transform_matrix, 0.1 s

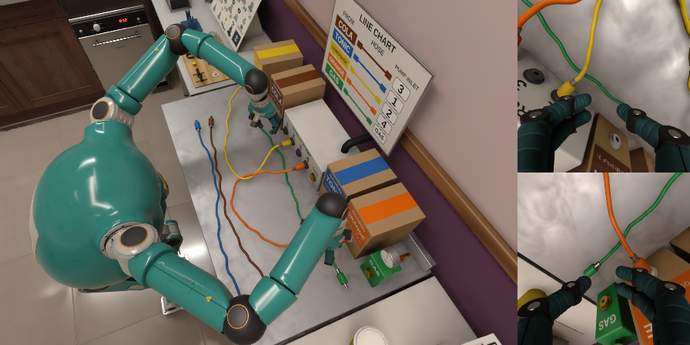R 573 -384 121, 16 -13 -98, 66 75 0, 30, tips 0 -24 145, 12 23 147, -12 23 147. L 571 108 119, 19 6 -98, -69 72 -9, 30, tips 0 24 145, 12 -23 146, -12 -23 146. Base. Camera 263 -603 995, 20 51 -83, 93 -36 0
right matrix: -0.737 0.657 0.158 0.573 0.643 0.754 -0.135 -0.384 -0.207 0.002 -0.978 0.121; gripper: 0.030; thumb: 0.000 -0.024 0.145; index: 0.012 0.023 0.147; middle: -0.012 0.023 0.147
left matrix: -0.704 -0.685 0.186 0.571 -0.689 0.723 0.056 0.108 -0.173 -0.089 -0.981 0.119; gripper: 0.030; thumb: 0.000 0.024 0.145; index: 0.012 -0.023 0.146; middle: -0.012 -0.023 0.146
base: 0.000 0.000 0.000

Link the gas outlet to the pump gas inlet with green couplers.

right matrix: -0.628 0.767 0.135 0.573 0.750 0.642 -0.158 -0.391 -0.208 0.002 -0.978 0.119; gripper: 0.029; index: 0.012 0.022 0.146; middle: -0.012 0.022 0.146
left matrix: -0.596 -0.786 0.161 0.570 -0.783 0.614 0.097 0.142 -0.175 -0.069 -0.982 0.117; middle: -0.012 -0.022 0.146
